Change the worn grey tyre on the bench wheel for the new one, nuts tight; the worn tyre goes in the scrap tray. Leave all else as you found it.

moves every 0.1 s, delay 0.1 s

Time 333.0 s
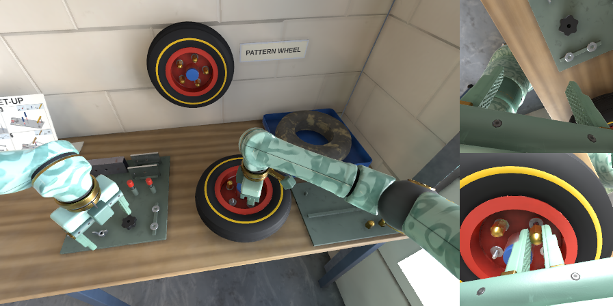C547 R520642332500600500473500404017e583586296 L436623304500600500552500585087e381539266 E491547

R500501499
R501502499
R501503500
R500504500
R500504499
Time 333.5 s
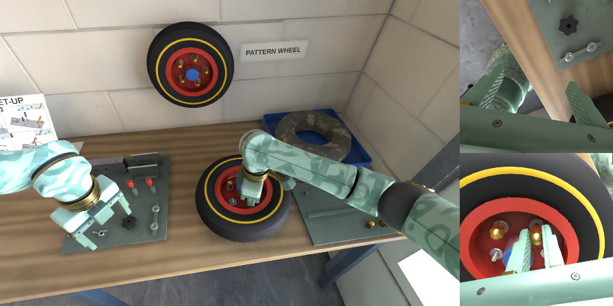C547 R520643332500600500473500404017e582587295 L436623304500600500552500585087e381539266 E491547

R500503499
R500503500
R500503500
R499502499
R499502499500500500504
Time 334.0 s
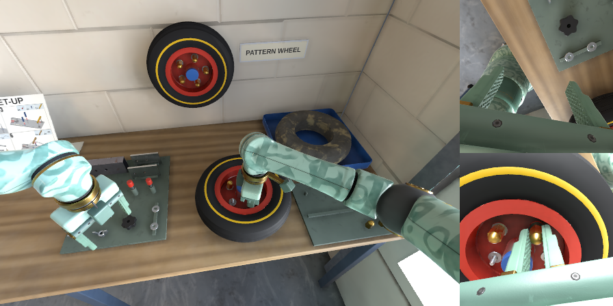C547 R520645332500600500473500404017e582588295 L435623305500600500552500585087e381539266 E491547

R499503499
R500500500
hold
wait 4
R499500499500513500500
R499500499500528500500
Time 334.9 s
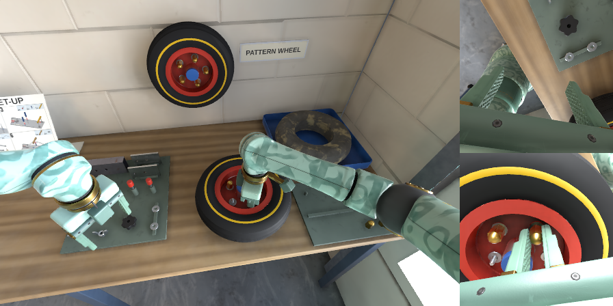C547 R520645332500600500465500406016e582588295 L436623305500600500552500585087e381539266 E491547

R499500499500542501500
R499500499501554501500
R500500500501558500500
R500500500500558500500
R500500500501559500500e498504497
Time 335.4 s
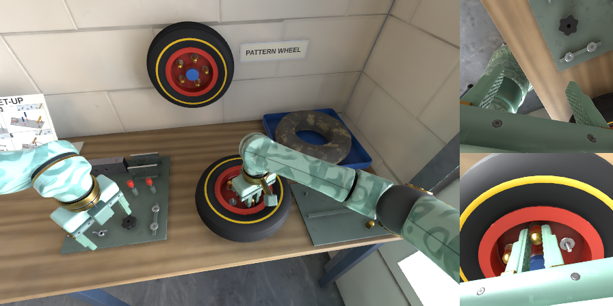C547 R520645332500600500406500465016e582588295 L436623305500600500552500585087e381539266 E491547

R500500500501559500500
R500500500501559500500
R501500500501559500500
R501500500501559500500
R501500500500558500500e498504497
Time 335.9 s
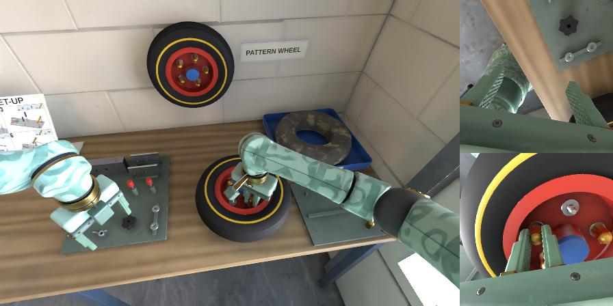C547 R520645332500600500437500577016e581589294 L436623304500600500552500585087e381539266 E491547

R501500499501558500500
R501500499501559500500
R501500499500559500500
R502500499500558500500
R502500498501558500500e499504496
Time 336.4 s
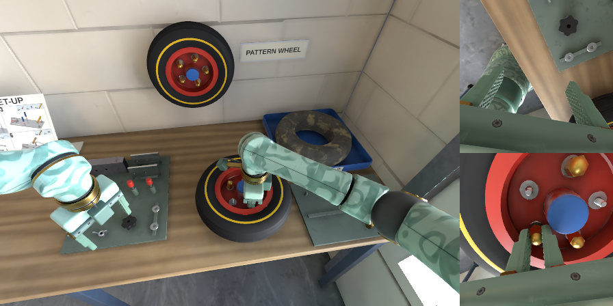C547 R520645332500600500531500595016e580590293 L436623304500600500552500585087e381539266 E491547

R501500498501559500500
R501500498500559500500
R501500498500559501500
R501500498501559500500
R501500497500558500500e498505495
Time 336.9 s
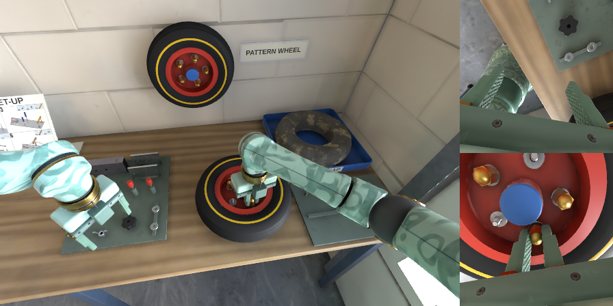C547 R520645332500600500599500513017e580592291 L436623304500600500552500586087e381539266 E491547

R501500497500558501500
R500500497500557500500
R500500498500547500500
R500500498500534500500
R500500498500519500500
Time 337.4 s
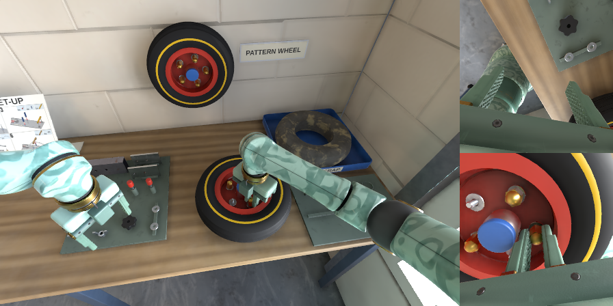C547 R520645332500600500561500421016e578594290 L436623305500600500552500586087e381539266 E491547

hold
hold
hold
R500499499500500500500
hold
hold
hold
R500499499500500500500
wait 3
R500499499500500500510
R500499499500500500507
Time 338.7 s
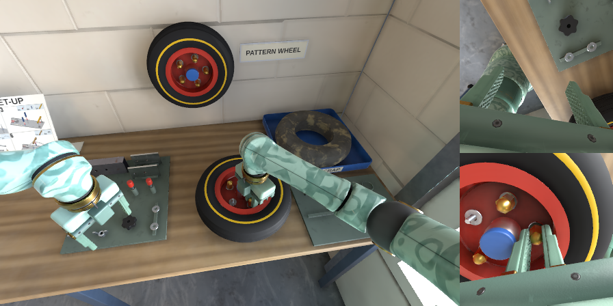C547 R520645332500600500556500417019e578594290 L436623305500600500552500585087e381539266 E491547

hold
hold
R500500500500495500500
R500500500500476500500
R500500499500457500500
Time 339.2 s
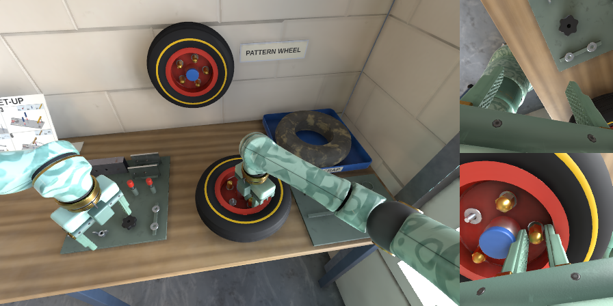C547 R520645332500600500562500422023e579594290 L436623305500600500552500586087e381539266 E491547

R500500498500447500500
R500500499500443500500
R501500500500442500500
R501500500500441499500
R500499500499441499500e499499501
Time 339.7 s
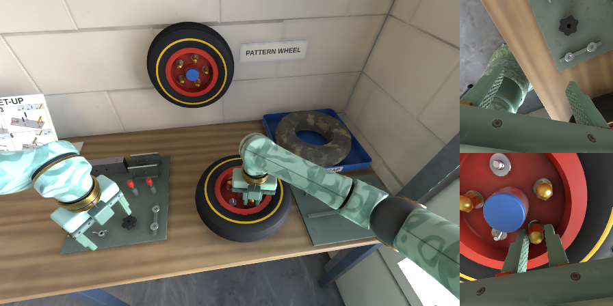C547 R520645332500600500597500525023e580592292 L436623305500600500552500585087e381539266 E491547

R500499499499442500500
R500500499500442500500
R500500500500441500500
R500500500500441499500
R500499500500441499500
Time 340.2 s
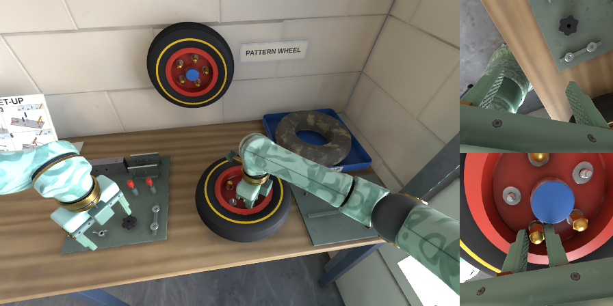C547 R520646332500600500531500595023e581590293 L436623305500600500552500585087e381539266 E491547

R500499500499442500500
R500500500499442500500
R500500499500441500500
R500499499500441500500e501500499
R501499500500442500500
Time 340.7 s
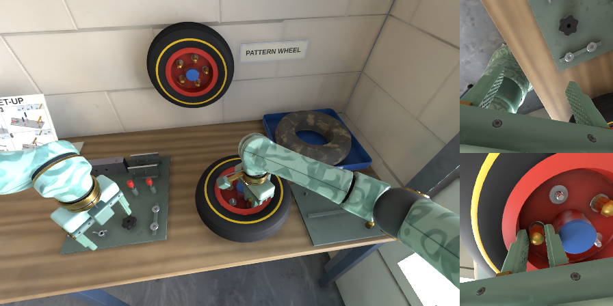C547 R520646332500600500420500561023e581589294 L436623305500600500552500586087e381539266 E491547

R501499500500441500500
R500499500500441500500
R500500500500442500500
R500500500500441500500
R500500499500442500500
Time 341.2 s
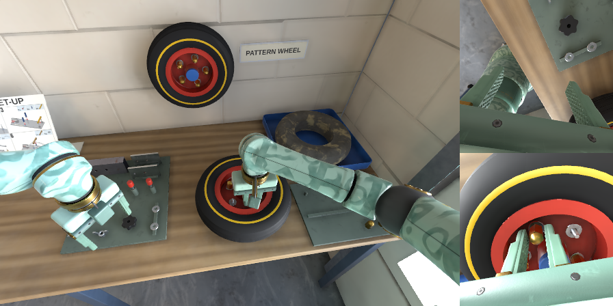C547 R520646332500600500411500455023e582588295 L436623305500600500552500585087e381539266 E491547

R500499499500446500500e500501500
R500499500500454500500
R500500500500473500500
R500500500500491500489
hold
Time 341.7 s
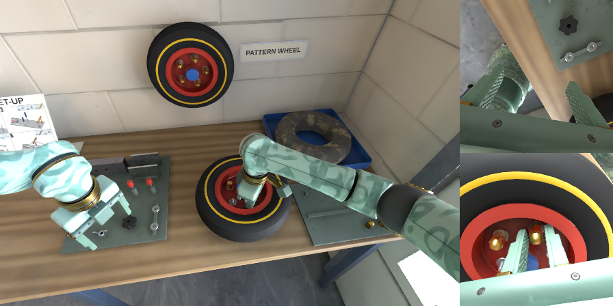C547 R520646332500600500457500410016e582587295 L436623305500600500552500585087e381539266 E491547

hold
hold
R500499499500505500495
R500499499500523500500
R500499499500542500500
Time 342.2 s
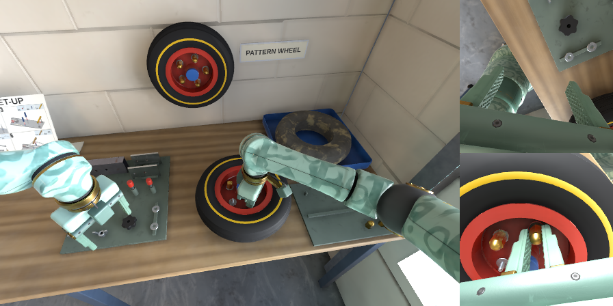C547 R520646332500600500444500417017e582588295 L436623304500600500552500585087e381539266 E491547

R500499499500553500500
R500499499500557500500
R500499500500558500500e498504497
R500499500501558500500
R500499500501559500500
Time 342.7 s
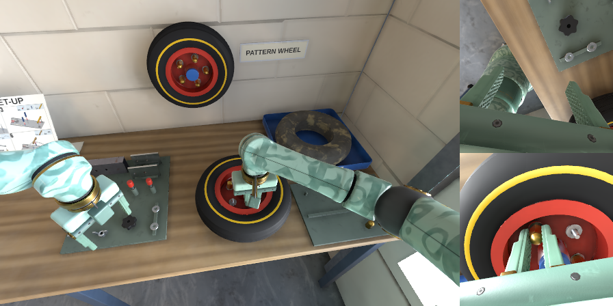C547 R520646332500600500402500520017e581589294 L436623305500600500552500585087e381539266 E491547

R501499500501559500500
R501499499501558500500
R501499499501558500500
R501499499500559500500
R501500499500559500500e498504496
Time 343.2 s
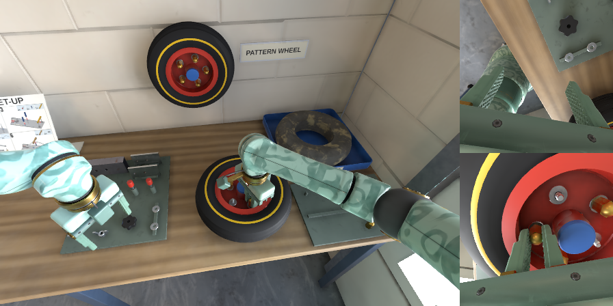C547 R520646332501600500476500597017e581589293 L436623304500600500552500585087e381539266 E491547

R501500499501559500500
R501500499501559500500
R501500499500558500500
R501500498500558501500
R501500498501559500500
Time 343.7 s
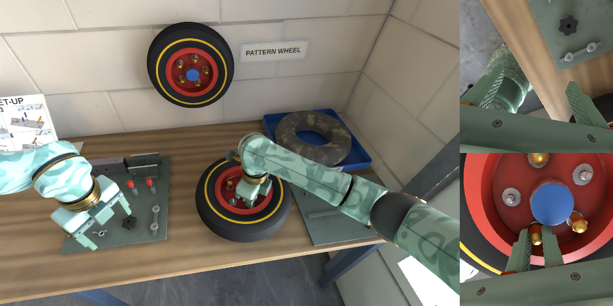C547 R520646332500600500569500573017e580591292 L436623305500600500552500586087e381539266 E491547

R501500498500559500500e499505496
R501500498500558500500
R501500498500558500500
R501500498501559500500
R501500498501558500500
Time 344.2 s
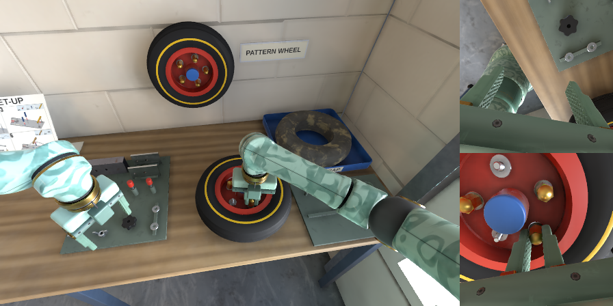C547 R520646332500600500591500459017e579593291 L436623304500600500552500585087e381539266 E491547

R500500498500554500500e498505495
R500500498500546500500
R500500498500527500500
hold
hold
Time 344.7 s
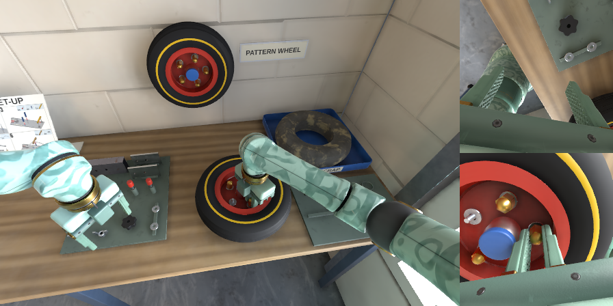C547 R520646332500600500556500417017e578594290 L436623304500600500552500585087e381539266 E491547

R500500498500500500510
R500500498500500500507
hold
hold
R501499499500499500500
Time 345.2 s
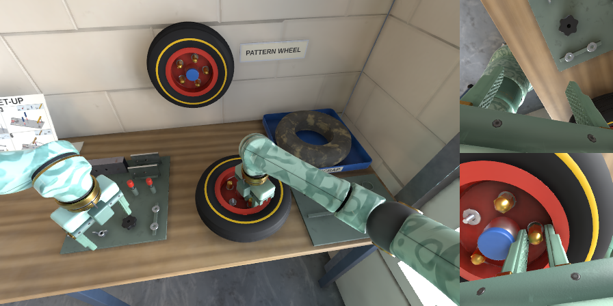C547 R520646332500600500556500417023e578594290 L436623305500600500552500585087e381539266 E491547

R500499500500486500500
R500499500500466500500
R501499499500452500500
R501500499499445500500
R501500500499442499500
